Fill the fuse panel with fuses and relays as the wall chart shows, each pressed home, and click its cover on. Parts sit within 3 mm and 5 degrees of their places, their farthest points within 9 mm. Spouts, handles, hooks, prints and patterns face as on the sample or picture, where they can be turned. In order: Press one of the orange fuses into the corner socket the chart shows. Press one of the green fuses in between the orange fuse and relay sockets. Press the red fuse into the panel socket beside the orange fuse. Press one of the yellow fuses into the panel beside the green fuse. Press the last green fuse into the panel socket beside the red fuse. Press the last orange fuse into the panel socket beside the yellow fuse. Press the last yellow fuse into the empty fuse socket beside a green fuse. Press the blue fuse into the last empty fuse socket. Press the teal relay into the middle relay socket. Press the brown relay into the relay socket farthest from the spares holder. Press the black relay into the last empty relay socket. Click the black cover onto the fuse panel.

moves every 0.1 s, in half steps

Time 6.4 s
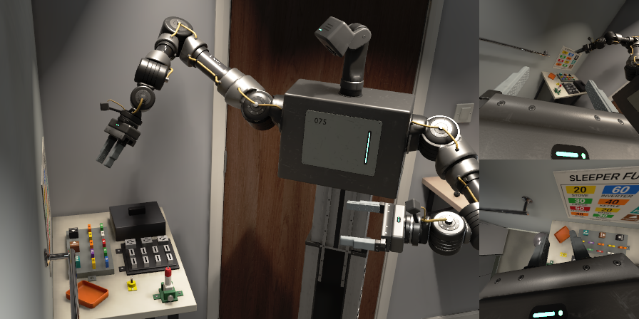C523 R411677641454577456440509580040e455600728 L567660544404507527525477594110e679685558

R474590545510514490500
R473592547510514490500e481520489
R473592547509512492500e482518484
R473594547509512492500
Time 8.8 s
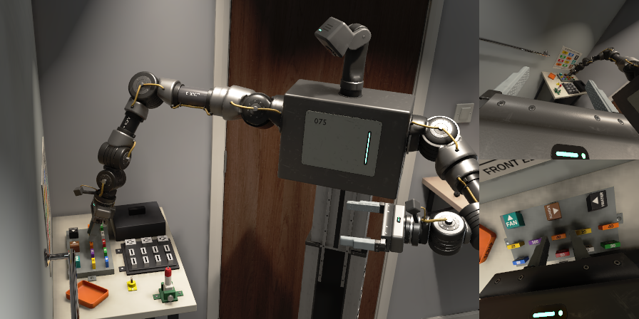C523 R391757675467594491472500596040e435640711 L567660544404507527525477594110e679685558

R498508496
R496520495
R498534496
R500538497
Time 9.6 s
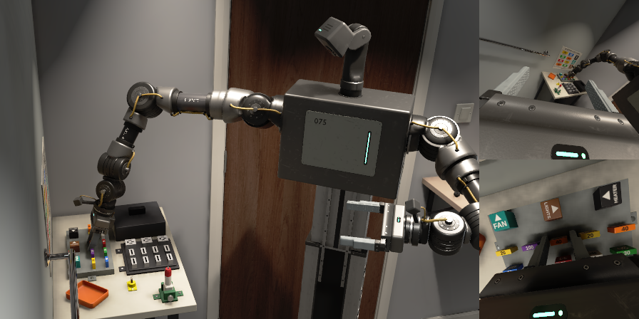C523 R390766674467594491472500596040e434648708 L567660544404507527525477594110e679685558

hold
R500500500500500500460
hold
hold
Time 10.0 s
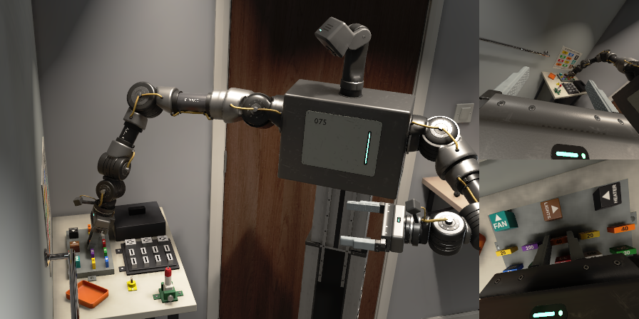C523 R390766674467594491472500596030e434648708 L567660544404507527525477594110e679685558

hold
R502492501
R502480501
R504462498
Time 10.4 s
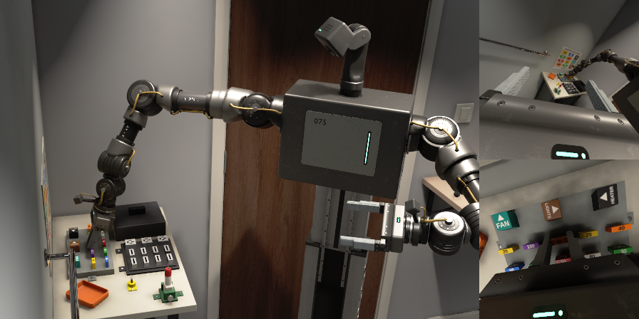C523 R390763674467594491472500596030e434646709 L567660544404507527525477594110e679685558

R511446498
R534438495
R563444489
R586460484
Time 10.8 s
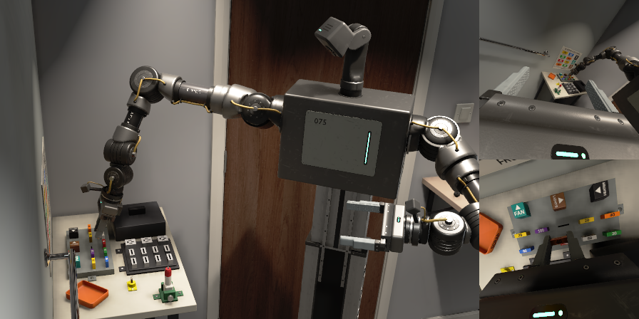C523 R399752673466594491472500596030e435636713 L567660544404507527525477594110e679685558

R600480482
R607494482
R609502481
R609502481
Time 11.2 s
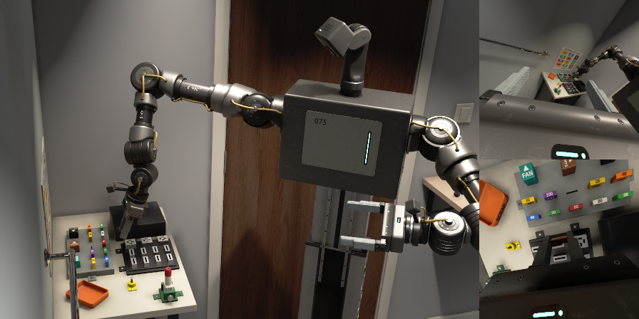C523 R421751669467594491472500596030e436634713 L567660544404507527525477594110e679685558

R610502479
R607502480
R607506480
R603514482
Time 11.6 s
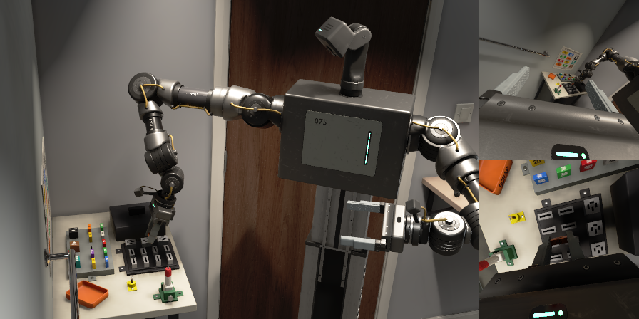C523 R443751665467594490472500596030e434641710 L567660544404507527525477594110e679685558

R595526483
R574532487
R543532492
R517524497
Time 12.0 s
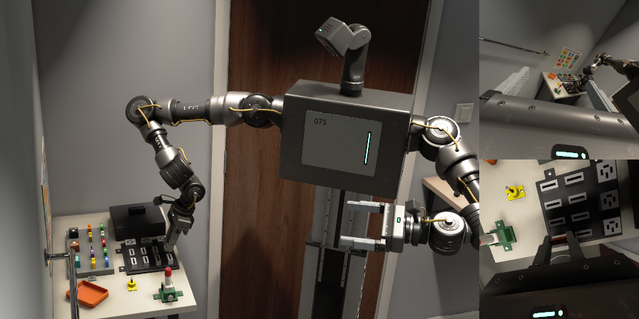C523 R456757662467594491472500596030e433658703 L567660544404507527525477594110e679685558

R506516499
R502506501
hold
hold
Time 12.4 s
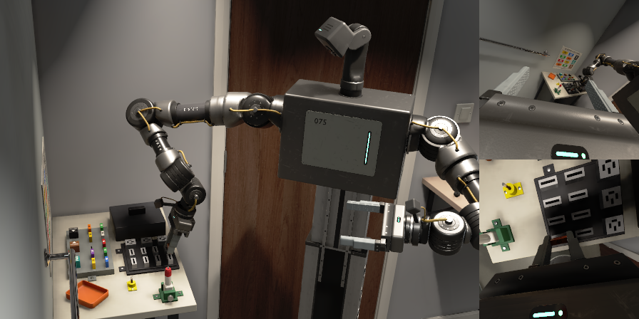C523 R456759662467594491472500596030e433660703 L567660544404507527525477594110e679685558

hold
R500504500
R500508500
R502512501
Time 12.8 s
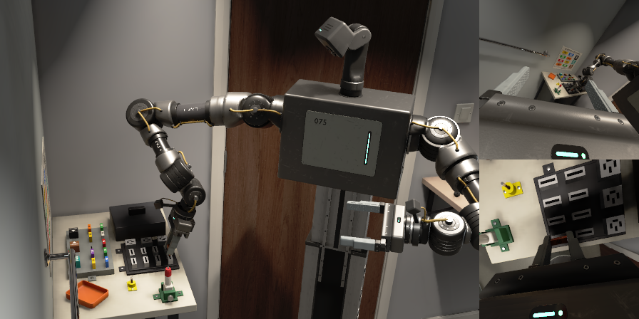C523 R456759662467594491472500596030e434660703 L567660544404507527525477594110e679685558

R500514500
R500520500498500499500
R500526500
R498528499
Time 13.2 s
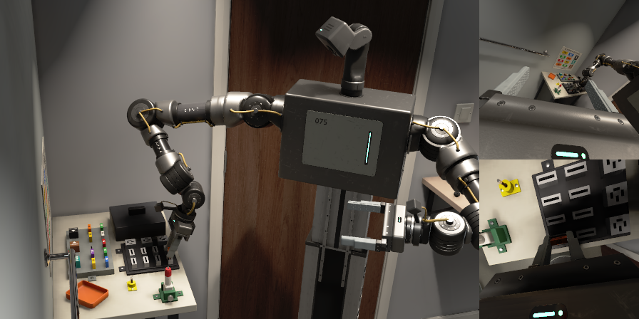C523 R456762662466594490472501596030e434661704 L568660544404507527525478594110e679685558

R498530499
R496532499
R496528499
hold
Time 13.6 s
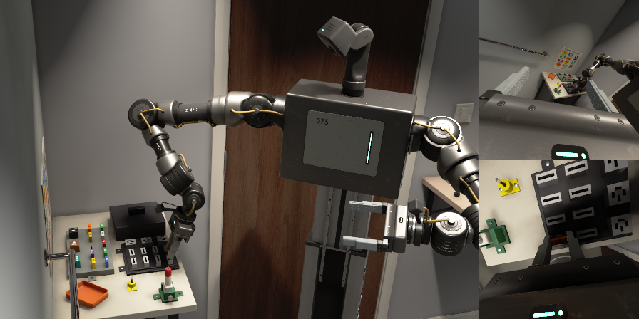C523 R456763662466593490472500596030e434661704 L569660544404507527525478594110e679685558

hold
hold
R498514499
R500504500502500497510
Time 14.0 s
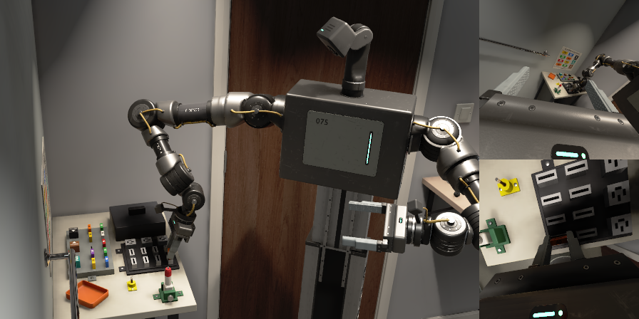C523 R456763662466594490472500596030e434661704 L568660544404507527525477594110e679685558

R500502500
hold
hold
R503496500
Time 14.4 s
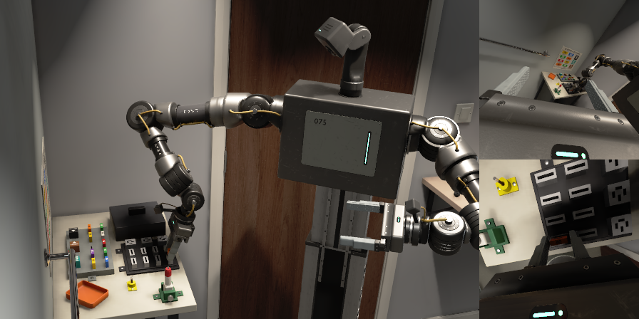C523 R456764662467594491472500596040e434662703 L567660544404507527525477594110e679685558

R502484501
R499472502
R492460504
R484456511
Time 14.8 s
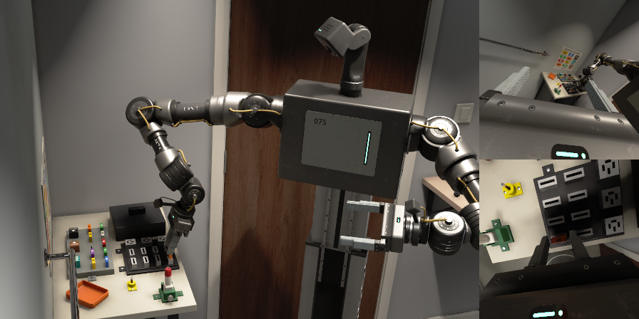C523 R455757663467594490472500596040e433659703 L567660544404507527525477594110e679685558

R461466526
R439482542
R418492551e510402544
R411496553
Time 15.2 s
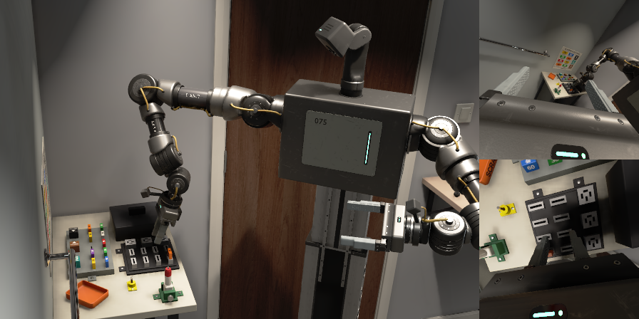C523 R442754671467594491472499596040e434642711 L567660544404507527525477594110e679685558

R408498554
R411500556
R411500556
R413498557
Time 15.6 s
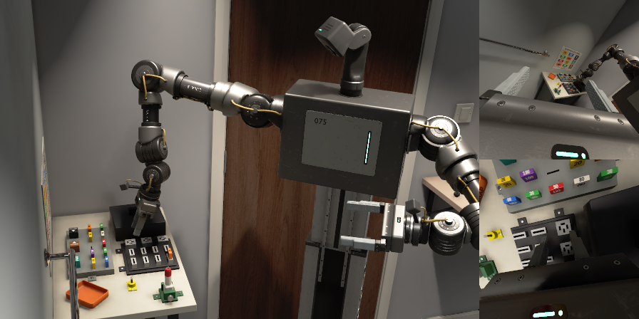C523 R424754683467594491472500596040e437630715 L567660544404507527525477594110e679685558

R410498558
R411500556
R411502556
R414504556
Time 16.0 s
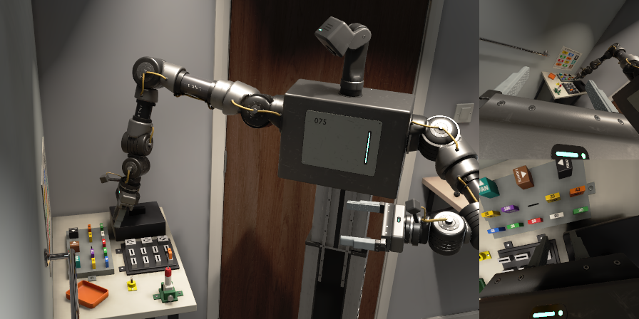C523 R406754694467594490472500596040e438627716 L567660544404507527525477594110e679685558

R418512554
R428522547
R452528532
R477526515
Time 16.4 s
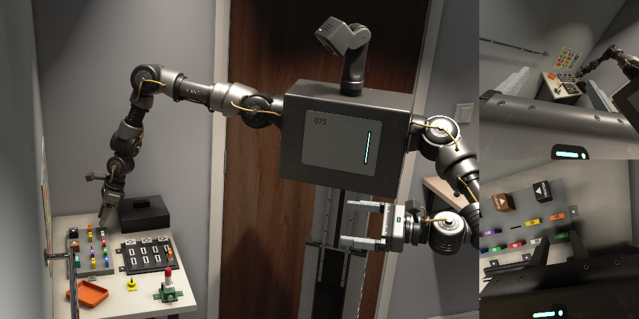C523 R393758703468594490472500596040e436632715 L567660544404507527525477594110e679685558

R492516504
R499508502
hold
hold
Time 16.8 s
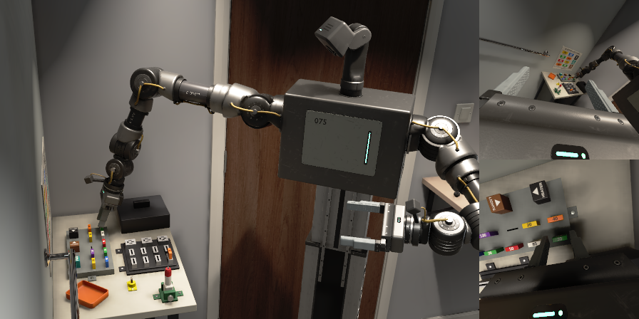C523 R392760703467594491472500596040e436635714 L567660544404507527525477594110e679685558

hold
hold
R500518500
R503532500
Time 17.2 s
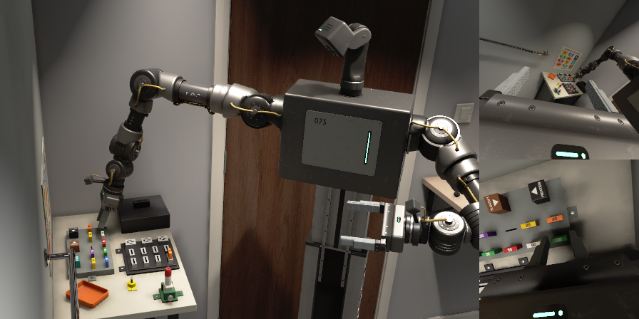C523 R392762703467594491472500596040e436636714 L567660544404507527525477594110e679685558

R503534500
R500522500
hold
hold
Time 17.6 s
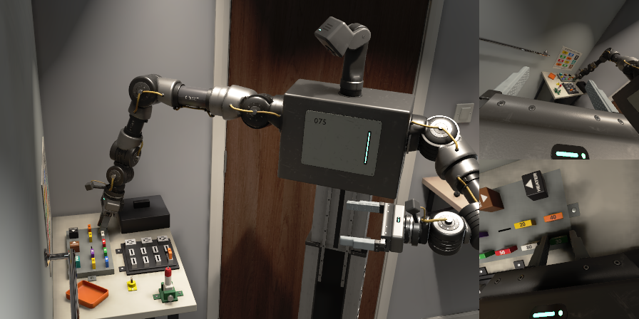C523 R393766703467594491472500596040e435641713 L567660544404507527525477594110e679685558

R500498500
R500500500499500502460
hold
R500500500500500500500
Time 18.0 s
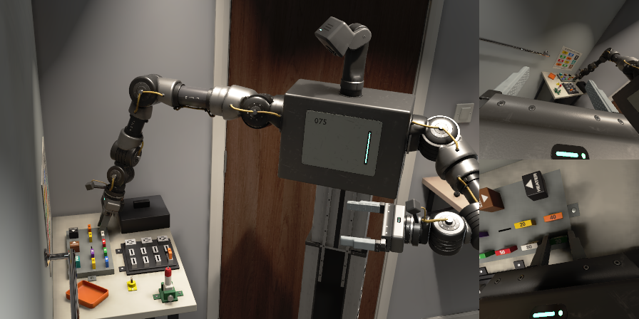C523 R393766703467594490472500596031e435641713 L567660544404507527525477594110e679685558

hold
hold
hold
R500492500
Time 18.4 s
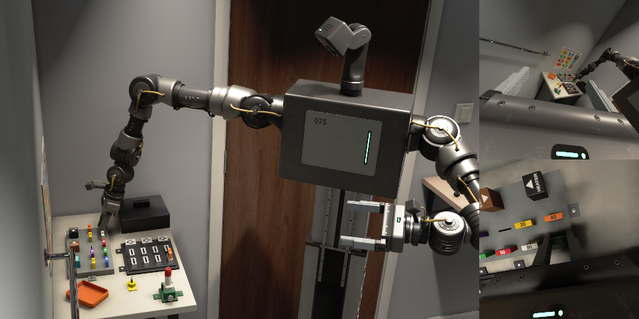C523 R393766703467594490472500596030e435641713 L567660544404507527525477594110e679685558

R500480500
R504462498
R511446496
R530440487
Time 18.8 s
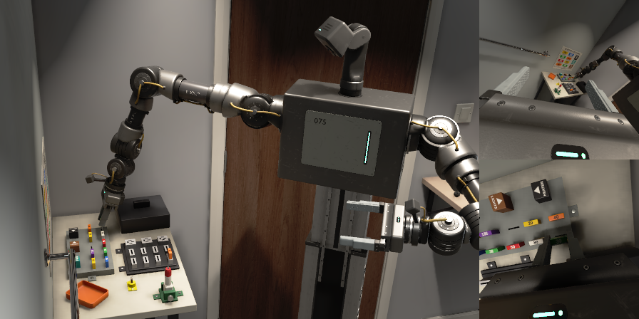C523 R394758702467594490472500596030e436634714 L567660544404507527525477594110e679685558

R558444476
R581460465e515452516
R591480458
R596496454
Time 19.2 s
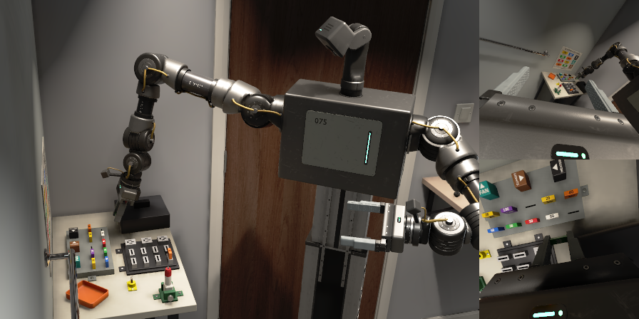C523 R408751696466594490472500596030e439624717 L567660544404507527525477594110e679685558

R598500455
R598500455
R596500454
R598504455
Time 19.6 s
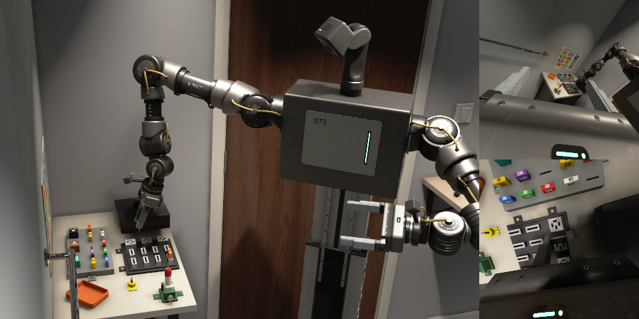C523 R430751685467594490472500596030e438626716 L567660544404507527525477594110e679685558

R599506456
R594514457
R585526459
R565532469
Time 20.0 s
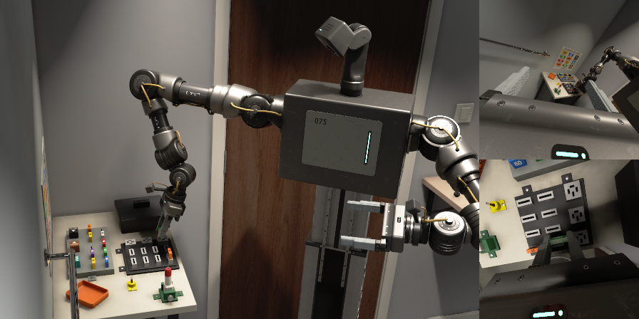C523 R449754677467594490472500596030e435637713 L567660544404507527525477594110e679685558

R540530483
R518524493
R507516498
hold
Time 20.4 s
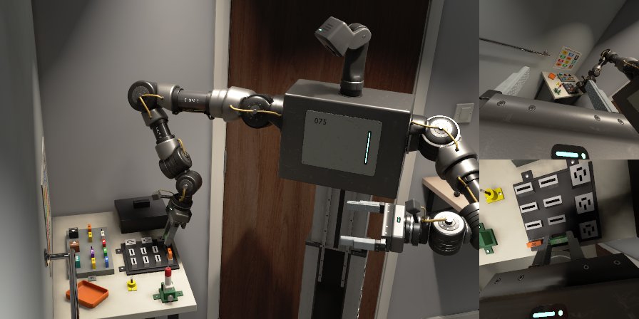C523 R453759675467594490472500596030e434645711 L567660544404507527525477594110e679685558

hold
hold
R500504500
R502508501
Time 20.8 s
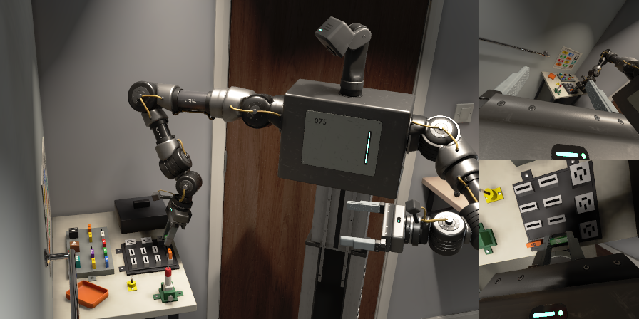C523 R453759675467594490472500596030e434646711 L567660544404507527525477594110e679685558

R502512501
R500514500
R500520500
R500524500
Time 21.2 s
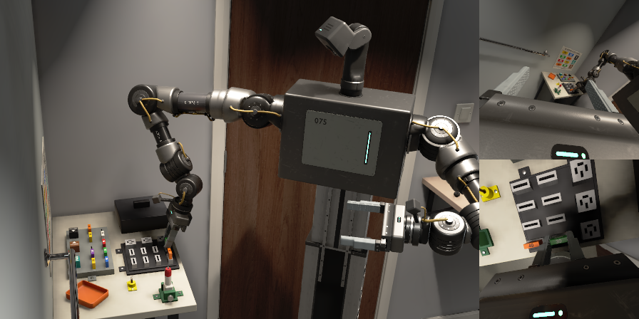C523 R453762675467594490472500596030e434648710 L567660544404507527525477594110e679685558

R498528499
R497528500
R496530499
R496526499
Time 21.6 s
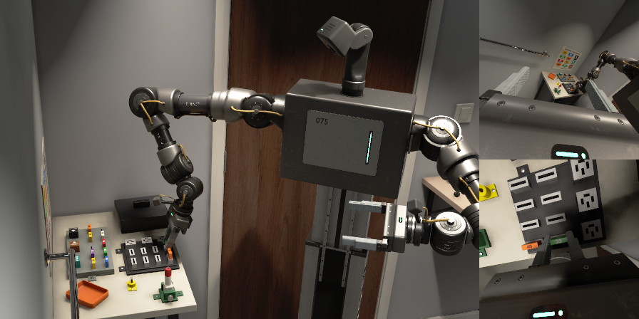C523 R453764675466593490472500596030e434650710 L568660544404507527525478594110e679685558

hold
hold
R497514500
R500504500501500496510
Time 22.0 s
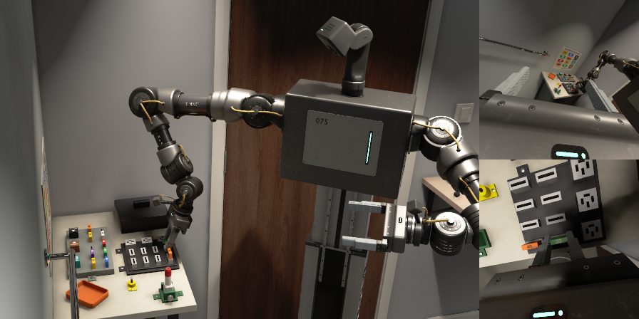C523 R453764675466594490472500596030e434650710 L568660544404507527525477594110e679685558

R500502500
R500500500500500500500
hold
hold
